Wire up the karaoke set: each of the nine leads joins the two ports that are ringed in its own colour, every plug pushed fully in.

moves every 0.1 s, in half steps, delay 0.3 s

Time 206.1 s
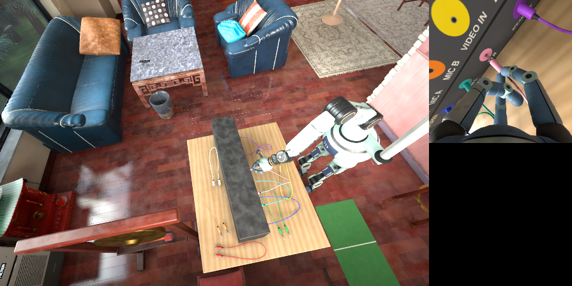C559 R536797377436577506574559531014t500528599i507505646m493505646e629685397

R469496492500500500500i482494489m518494489
R463496491i483490489m517491489
R459496490i482490489m518490489
R459500492
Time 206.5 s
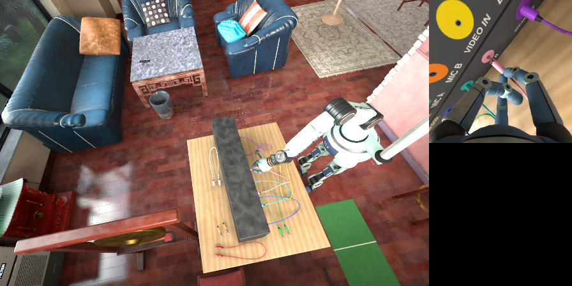C559 R534796376437577507575558531022t500528602i507513647m493512647e628687397

R459502492
R463506493
hold
hold
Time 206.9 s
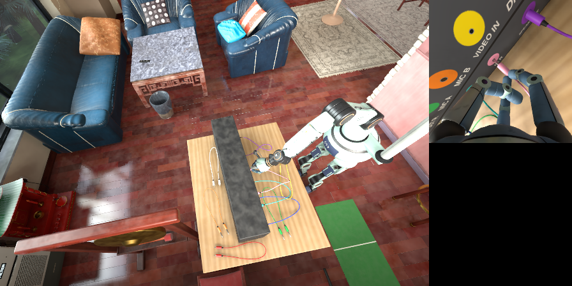C559 R532794375438578507576557531033t500528603i508522647m493521648e627688397

hold
Ri505480497m492481497
Ri504479496m491482497
Ri502478495m491482497
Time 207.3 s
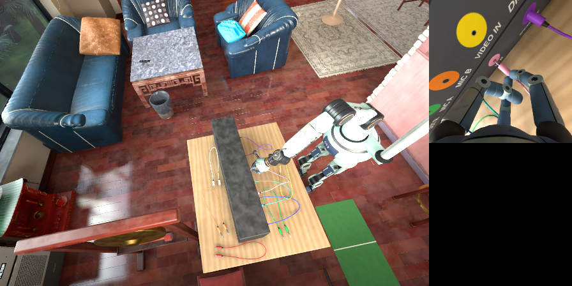C559 R532794375439579508577557531034t500528603i508523647m493522647e627688396

Ri503492498m495493499
Ri502502502m500501501
Ri501506503m503505502
Ri500507503
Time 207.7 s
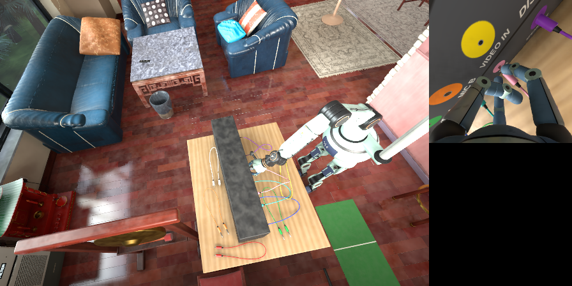C559 R527796374437577507575558531022t500528603i513501643m483502645e625690396

Rm502503501
hold
hold
R523510508
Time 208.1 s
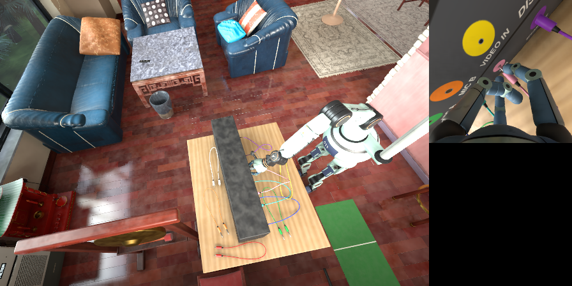C559 R527795374437577506575559531023t500528603i514507647m486507647e626690396

R542520514
R539518511
R527514507
R514508503i498501499m501501500
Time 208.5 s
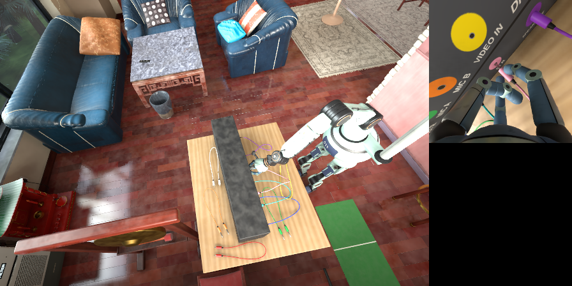C559 R532797376436577506574559531024t500528603i514507647m486507647e627688397

R504502501
Ri499500500
Ri501500500
Ri494496500m506496500
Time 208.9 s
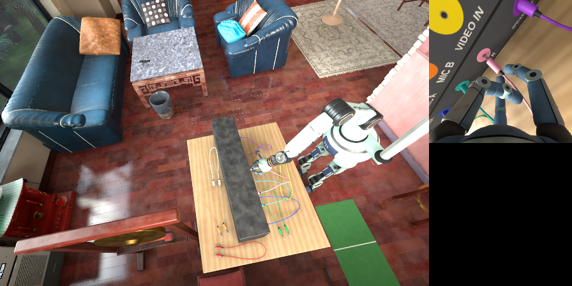C559 R536799377436577506574559531023t500528603i513508646m487508647e628687397

hold
hold
Ri495496500
Ri494495499m503498499
Ri493494498m504497499
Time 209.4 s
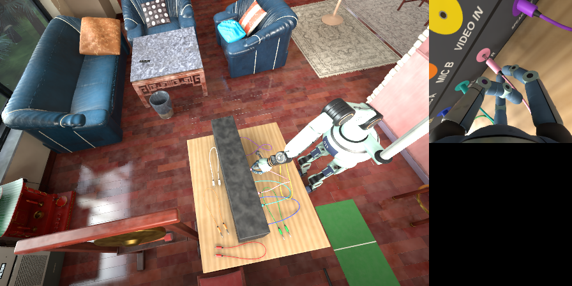C559 R536799377436577506575559531016t500528603i509506647m491505647e628687397

Ri492494496m506497498
Rt500500499i492495494m507497497
Ri493497494m507498496
Ri495499495
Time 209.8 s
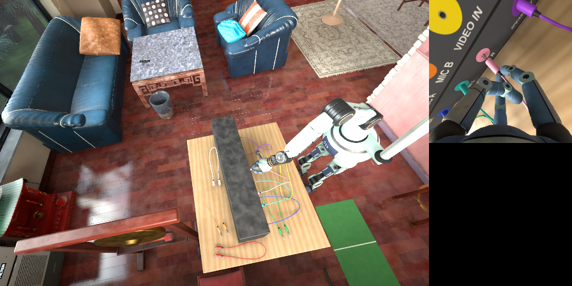C559 R536799377437577506575559531014t500528603i507503648m492504647e628687397

hold
hold
hold
R492498499
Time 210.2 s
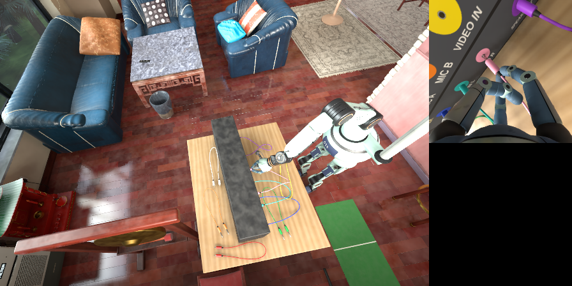C559 R536799377437577506575559531013t500528602i508503646m494504646e627687397

R484496497
R479494494
R475494493i500497501m498497500
R473494493i499493502m496494500
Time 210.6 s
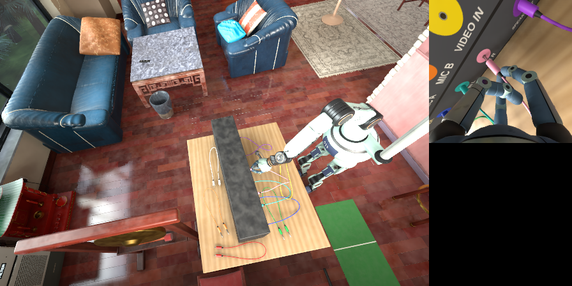C559 R535799377437577506575559531014t500528602i507506646m494506647e627688397

R471494494i499488501m495488499
R474496495i495480497m497481497
R489498496t500500501i488482491m505483494
Ri486487489m512491493
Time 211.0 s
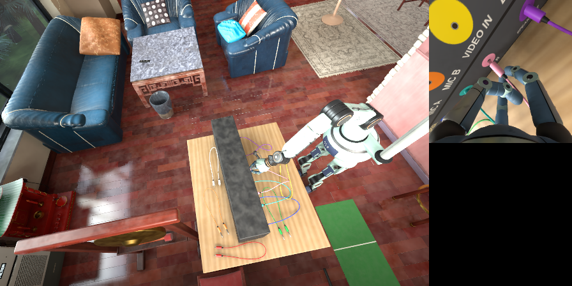C559 R530798376437577506575559531021t500528602i512506651m487505649e626690397

R500498498500500500500
Rm504520503
Rm502520504
Rm502517504
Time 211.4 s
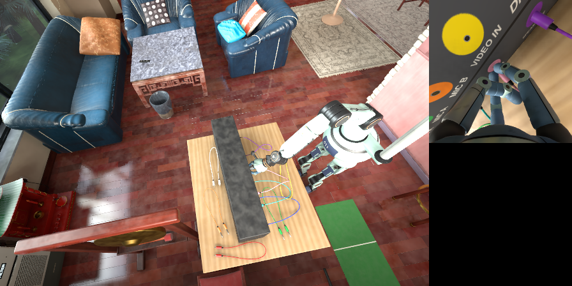C559 R528798375437577506575559531019t500528602i505489643m493490643e625690397

Ri508517505m490502501
Rt500500499m483496498
Ri510516505m480489496
Ri510521506m492494498
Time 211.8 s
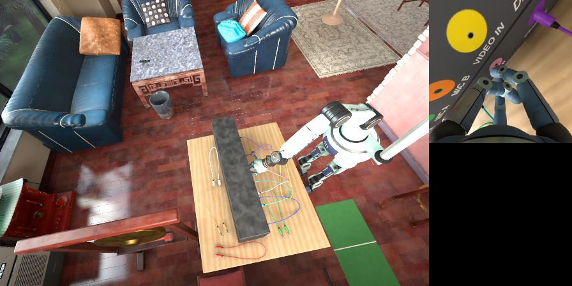C559 R528798375437577506575559531016t500528603i500491641m489505648e625690396

Rt500500501i510526507m504500501
Ri512530509m509503502
Ri513531509m508502501
Ri513531508
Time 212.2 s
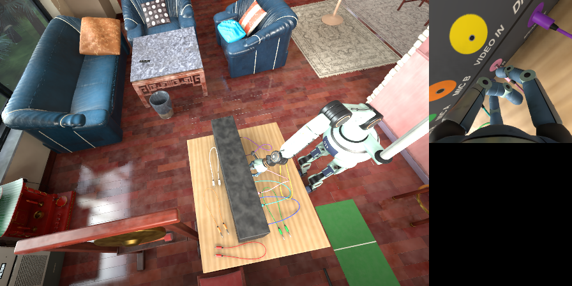C559 R528797375436577506574559531022t500528602i505500641m475496645e625690397

Ri514530508
Ri515528508
Ri517526508
Rt500500499i518523508
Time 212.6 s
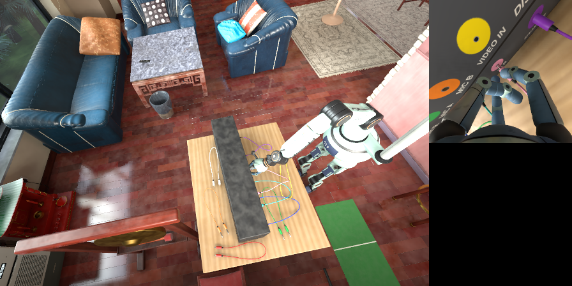C559 R528796375436576506574560531019t500528603i505506642m483498646e626689397

Ri520521508
Ri521519508
Ri521518508
R508520510i520516508
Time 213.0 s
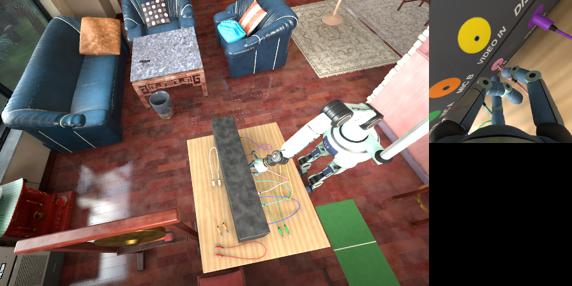C559 R529796375436577506574560531020t500528602i508506642m483498646e626689397

R524522515i519516508
R528516511i510509505m501502500
R525504507i494493500m502505501
R516502503i488489498m502507501
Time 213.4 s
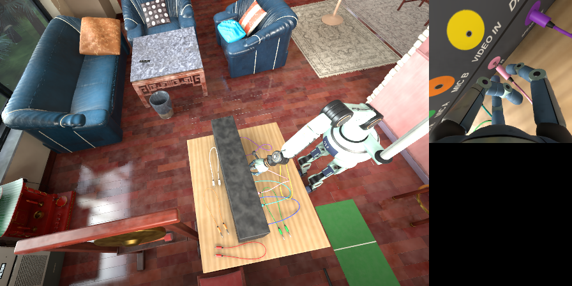C559 R531799376437577507575559531034t500528602i524519649m483498646e626689397

R506502501i488490497m502506501
Ri493494498m501504500
hold
Ri500499499m502501500
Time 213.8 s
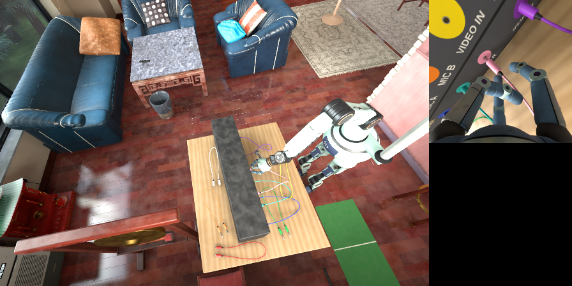C559 R535799377437577506575559531026t500528602i517511648m486505647e627687397

Ri493495499m507498500
hold
hold
hold
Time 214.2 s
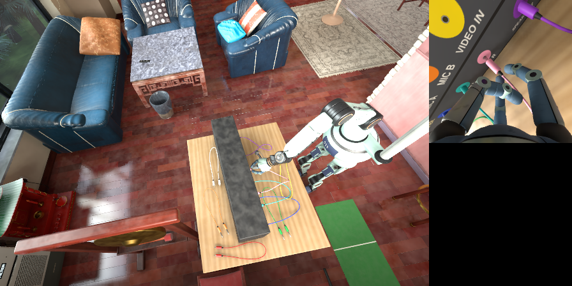C559 R535799377437577506575559531022t500528602i513508647m488507647e627687397

Ri495498499m504497499
Ri493497498m505496497
Ri491497497m506496496
Ri491497496m507496495
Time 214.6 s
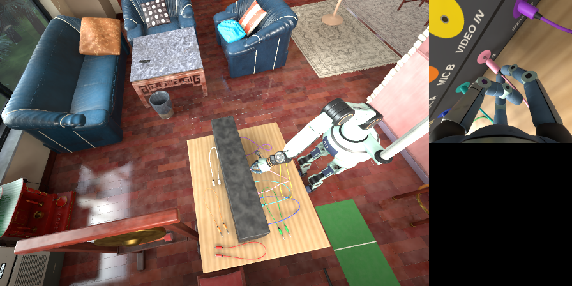C559 R535799377437577506575559531016t500528602i509505647m492505648e627687397

Ri491497495m508497495
Ri491497494m509497495
hold
hold
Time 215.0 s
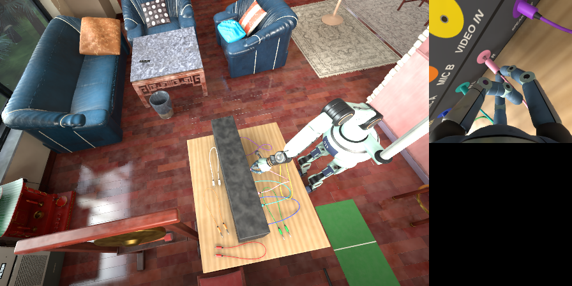C559 R535799377437577507575559531013t500528602i507504647m492503646e627687397

R494498499
R487496495
R481494494
R479494494i500497500m500498500
R475492493i501493500m499494501
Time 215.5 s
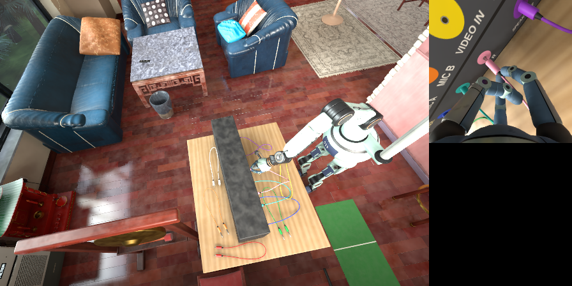C559 R534799377437577507575559531014t500528602i507506646m493505646e627688397

R473494493i502486499m499488500
R477496494i501479497m500481498
R481498494i495475492m506478492
Ri488481489m513486490
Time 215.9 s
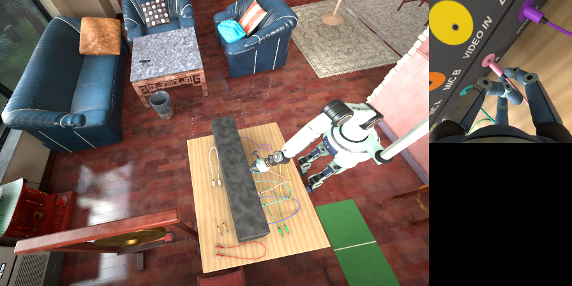C559 R531798376437577507575558531023t500528602i510513649m488509650e626689397

hold
Ri498520504m501517504
Ri500521505m499517504
Ri500517504m498517504
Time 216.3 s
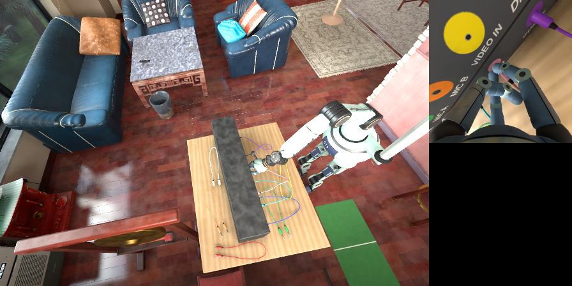C559 R529798375437577507575559531022t500528602i507485641m495488642e625690396

Ri499520503m499522503
Ri514513505m489511502
Ri515513505m486504500
Ri518511505m483494498
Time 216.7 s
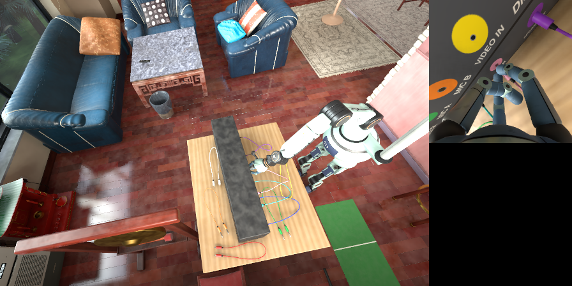C559 R528796375436577506574559531015t500528602i507496644m490505647e626690397

Ri512504502m495492498
Ri498499500m505497500
Ri491499498m510502500
Ri489499498m509504501
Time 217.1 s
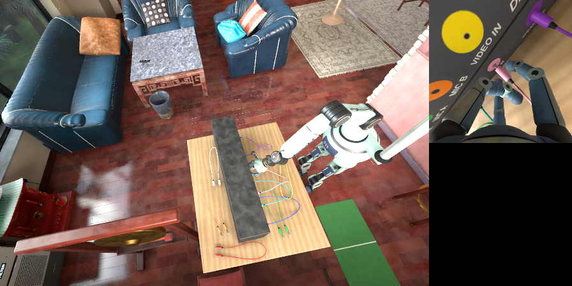C559 R529798375437577506575559531036t500528602i524508649m475504646e625690397

Rm505503500
hold
hold
R515502505i497500499
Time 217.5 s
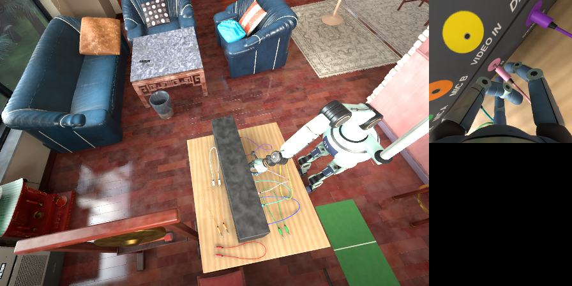C559 R529798375437577506575559531025t500528602i515507647m485507647e625690397

R529502508i496501498m501500500
R527502507
R519502506m502500499
Ri501500500
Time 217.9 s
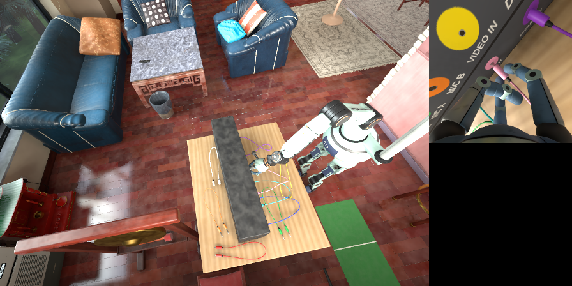C559 R532798376437577506575559531024t500528602i514507647m486507647e626688397

Rm501500500
Ri502500501m499500500
Ri501500501
Ri494496501m506497500
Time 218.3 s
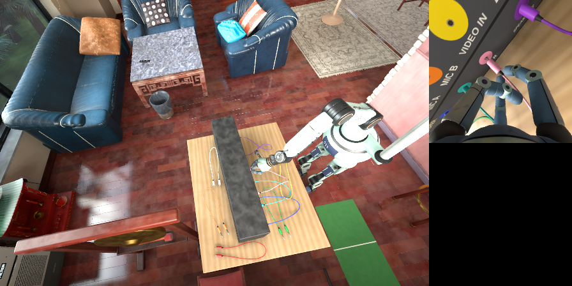C559 R534798377437577506575559531022t500528602i512508646m487507646e627687397

hold
hold
Rm505497499
Ri495497497m507496498
Ri493496496m509495497
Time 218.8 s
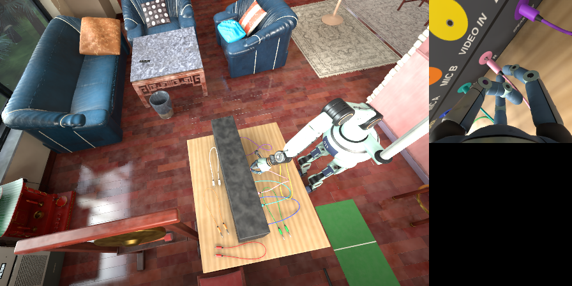C559 R534798377437577506575559531017t500528602i509506648m490506647e627687397

Ri490495494m511494495
Ri488495494m512494494
Ri486495492m513495492
Ri485496492m513496491
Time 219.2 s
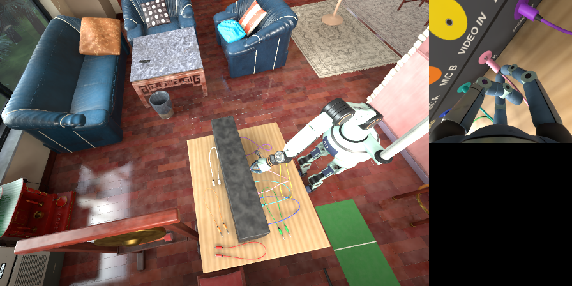C559 R535798377437577507575559531015t500528602i509504647m492504648e627687397

hold
R498498500
hold
R498498500
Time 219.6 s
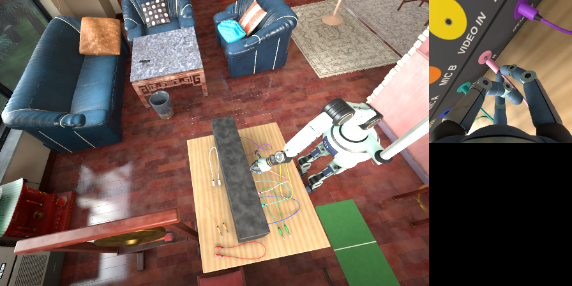C559 R534798377437577507575559531015t500528602i508503647m491503647e627687397

R492498499
R487498495
R481498494
R477498494i498498500m503498500
R475498493i498495499m504495500
R473498493i496489498m506490499
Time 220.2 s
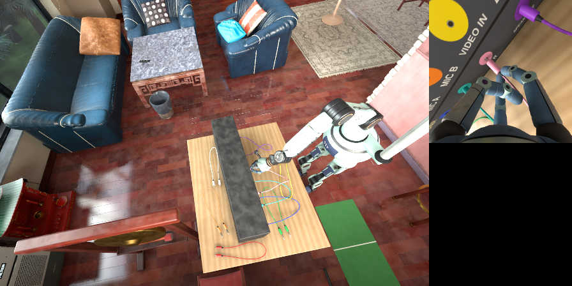C559 R534798377437577507575559531016t500528602i508506647m491506647e627688397

R474500495i494481495m508483496
R474500495i492474491m509476492
Ri491476490m510474487
Rm502497496
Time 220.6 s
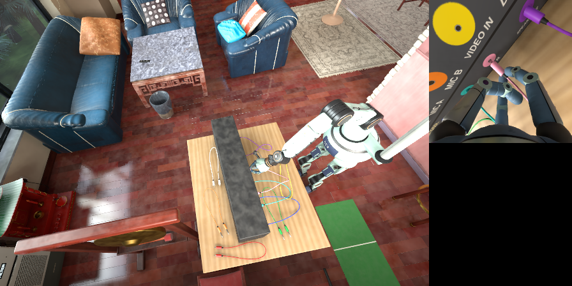C559 R532797376437578507575558531022t500528602i510511649m491511649e626689397

Rm500499497
Rm501500497
Ri502500500m499500497
Ri505500501
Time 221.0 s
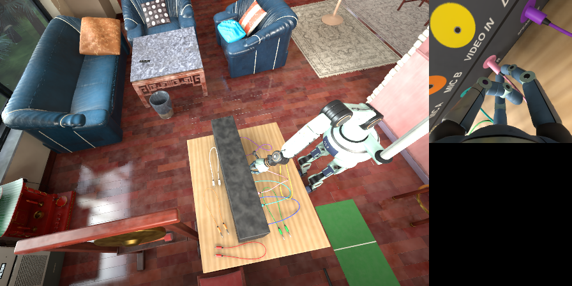C559 R531798376438578507576558531017t500528602i509504648m490505648e626690397

Ri508498501m500497499
Ri507492499m501494500
Ri501491498m504492502
Ri496497499m508493500
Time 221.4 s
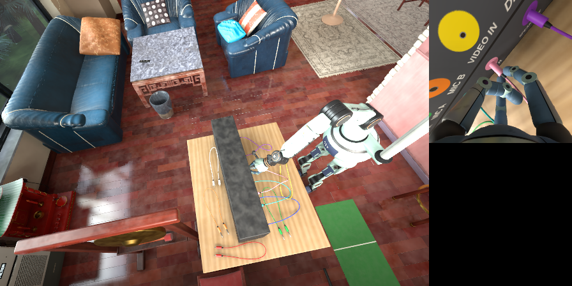C559 R529797376437577507575558531023t500528602i513509650m487509647e625690397

Ri495502500m510496500
Ri495504500m509501499
Ri492507500m509505498
Ri488510498m507509496
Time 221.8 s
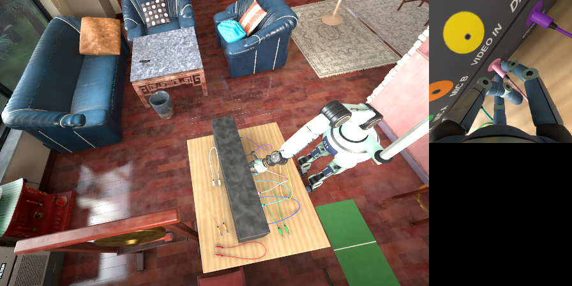C559 R529798375437577506575559531021t500528602i515501649m488502649e625690397

Ri485511497m501514498
Ri482510495m498515498
Ri482507493m500512497
Ri483500492m503501496
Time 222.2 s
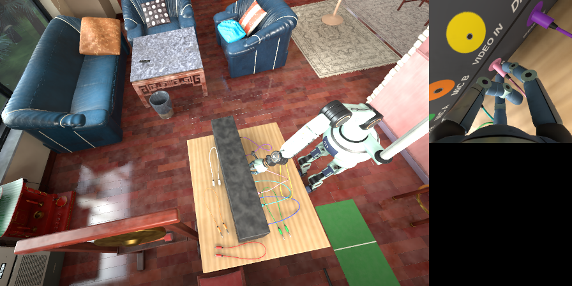C559 R528797375436577506575559531022t500528602i513506650m488507650e625690397

R511496496500498500500i505487499m502488500
R529484495498492498500i510483500
R553468488497482495500i510483499m501491501
R575454471493466493500i508482497
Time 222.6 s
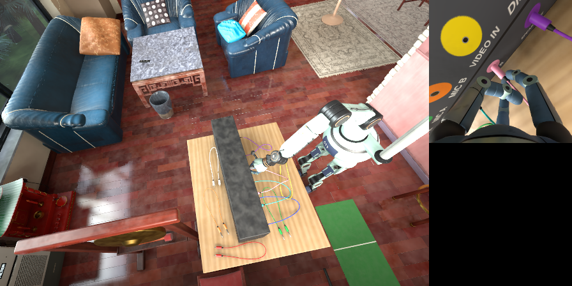C559 R529798376437577507575559531028t500528602i503517648m488518647e626690397

R585448451489454492500i502499499m499499499
R578450431485446493500i499508500
R571458414485442495500i497512500m498501499
R563466404485442495500i499508500
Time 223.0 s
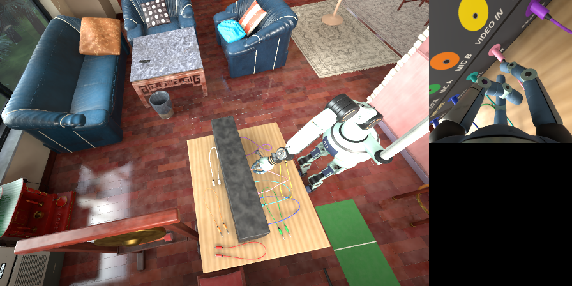C559 R541790371439579492570558543023t500528602i516494647m489507648e635677400

R554474396485440493500
R547482391487438492500i500502500
R541490388489438494500
R536500385493438495500
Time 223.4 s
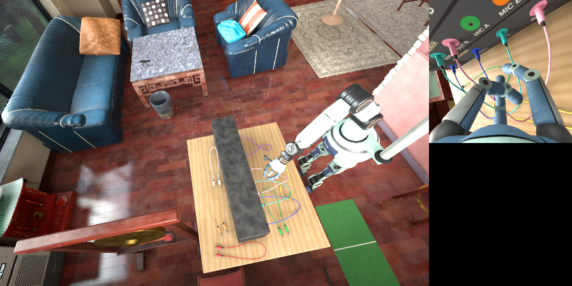C559 R556781350452578460549561562022t500528602i513506647m487507647e641671401

R532510382495436495500
R529524387497438495500
R524536395499442496500
R518548402500444498500
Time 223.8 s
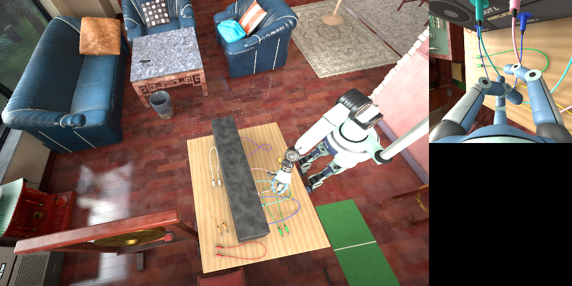C559 R566780325480577440520563575023t500528602i513507647m487508647e636679394

R515556419502452500500
R511558443504464501500
R506550467504476501500
R503540482502488500500
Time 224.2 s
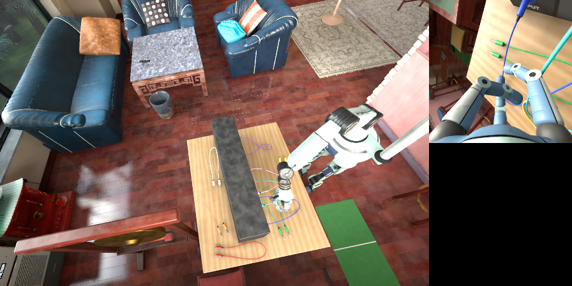C559 R571788303508578438488562577023t500528602i513507647m487508647e628699382

R501528492500496500500
R500514498
R500508500
R500504500500500500500
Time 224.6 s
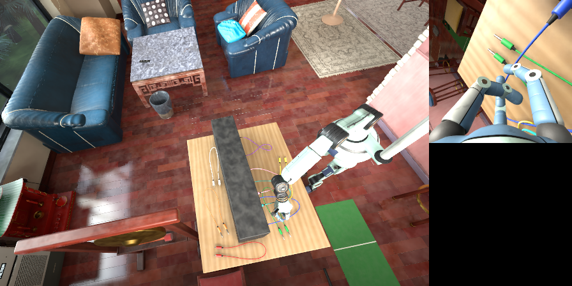C559 R573798296517580443476560576023t500528602i513507647m487508647e625711377

hold
hold
hold
R503506482500496498500
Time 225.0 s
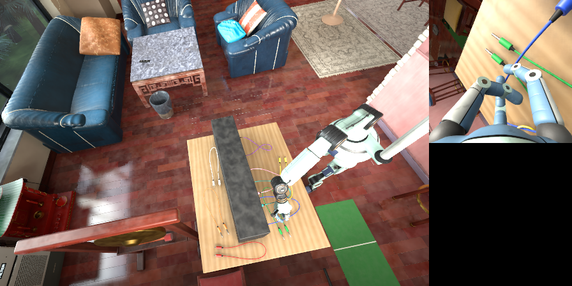C559 R573800296518580443476560576023t500528602i513507647m487508647e625711377

R506512467500492498500
R505520472
R505524487
R503522496
R500518500
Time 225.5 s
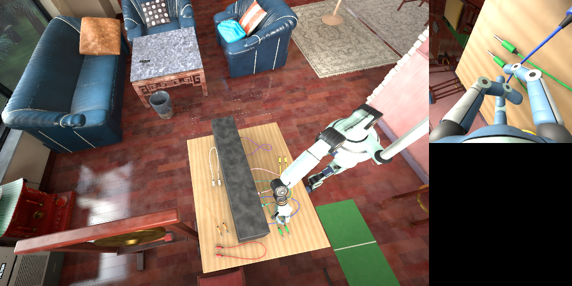C559 R574802292520580444474560575023t500528602i513507647m487508647e624718374

R500514500
R500510500
hold
hold
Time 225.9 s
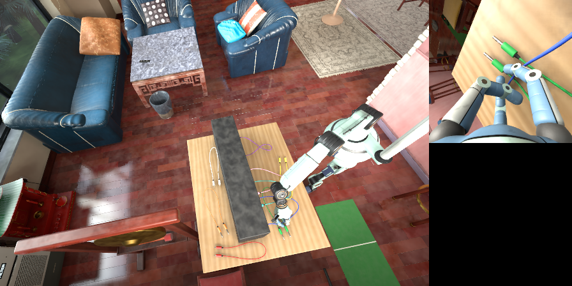C559 R574806291520580443474560575023t500528602i513507647m487508647e624720374

hold
R494500497
R491500496
hold
